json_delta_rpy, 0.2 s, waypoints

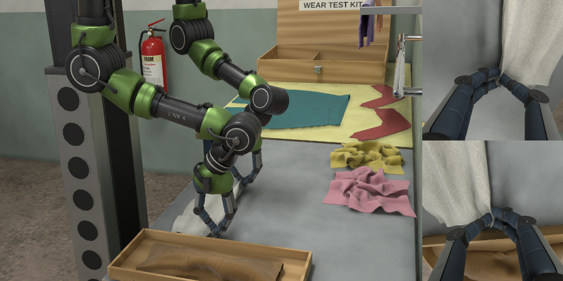R 283 -211 830, 3 0 -100, 100 0 3, 0, tips 0 -8 145, 12 6 147, -12 5 146. L 286 46 831, 3 1 -100, -100 0 -3, 0, tips 0 17 143, 12 3 144, -12 5 143. Base. Camera 628 -1185 1405, -32 89 -34, 95 32 -5

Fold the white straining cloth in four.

{"right": {"position": {"x": 3.3, "y": -0.3, "z": -2.9}, "rotation": {"roll": -0.5, "pitch": 0.3, "yaw": 0.0}, "thumb": {"thumb_x": 0.0, "thumb_y": 22.9, "thumb_z": -12.4}, "index": {"index_x": 0.0, "index_y": -18.2, "index_z": -9.5}, "middle": {"middle_x": 0.0, "middle_y": -16.6, "middle_z": -8.3}}, "left": {"position": {"x": 2.8, "y": 0.4, "z": -3.0}, "rotation": {"roll": -0.1, "pitch": 0.4, "yaw": 0.0}, "thumb": {"thumb_x": 0.0, "thumb_y": -15.3, "thumb_z": -6.2}, "index": {"index_x": 0.0, "index_y": 12.8, "index_z": -7.1}, "middle": {"middle_x": 0.0, "middle_y": 10.0, "middle_z": -5.6}}, "base": {"forward": 0.2, "left": 0.0, "turn_left": 0.0}}
